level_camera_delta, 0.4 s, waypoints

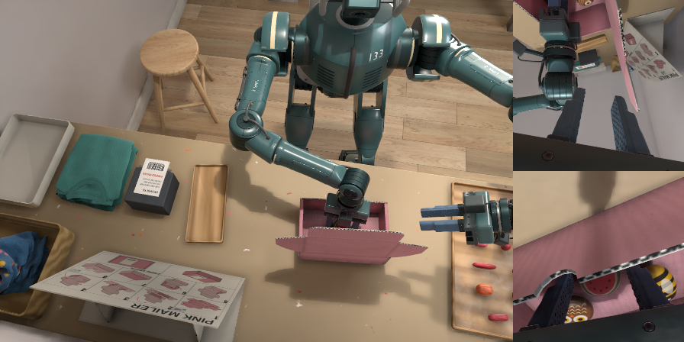R 162 1096 358, -5 98 -19, 97 1 -25, 57. L 308 844 287, -89 44 13, -33 -41 -85, 30. Base. Camera 1114, -6 90 44, 100 7 0

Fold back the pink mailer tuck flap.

R500500500500500500500 L484494465551476515500 B500500500
